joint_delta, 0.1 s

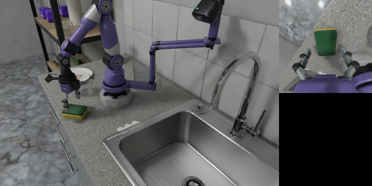R joints 44 0 139 0 41 -132, 152 -144 968, 0 0 -100, -100 3 0, 82. Camera 810 286 1491, -82 -17 -54, -20 98 -1

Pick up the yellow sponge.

R502552516501430498500
